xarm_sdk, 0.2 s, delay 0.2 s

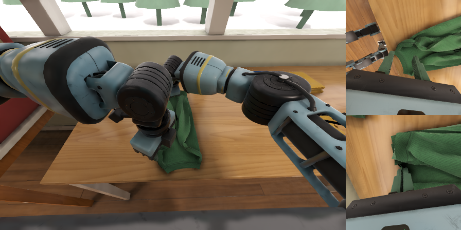R 712 -9 20, 42 0 -91, -88 -24 -41, 3. L 361 35 101, 0 0 -100, 89 -46 0, 45. Base. Head -1 50. Camera 217 -2 423, 65 -2 -76, -2 -100 0
right.set_servo_cartesian([711.9, -8.9, 20.2, -155.6, -6.0, -77.4])
right.set_gripper_position(22)
left.set_servo_cartesian([360.8, 34.8, 101.3, -179.9, -0.2, 62.4])
left.set_gripper_position(345)
base.move(0.0, 0.0, 0.0)
head.move(-1.3, 49.6)

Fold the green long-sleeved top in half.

right.set_servo_cartesian([712.0, -9.1, 19.3, -155.5, -6.0, -77.4])
right.set_gripper_position(24)
left.set_servo_cartesian([351.7, -14.7, 81.3, -180.0, 0.0, 62.4])
base.move(0.0, -0.2, 0.0)
